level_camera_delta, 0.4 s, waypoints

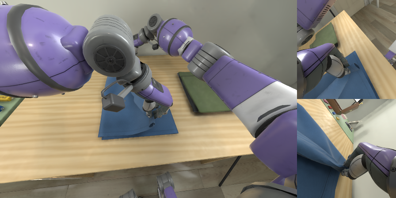R -114 305 550, -27 92 29, -96 -24 -15, 2, tips 14 34 125, 21 50 125, 7 52 126, -13 47 121. L 12 282 156, -19 98 -2, -97 -19 -16, 0, tips 14 -42 124, 19 -57 124, 4 -57 126, -12 -52 121. Base. Head -22 52. Camera 376, 0 79 62, 100 0 0

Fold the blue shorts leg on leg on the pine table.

R515514502500499500498t505537482i497477488m498487493r500500501 L526528502501499499499t506468483i501516493m501512494r500500500
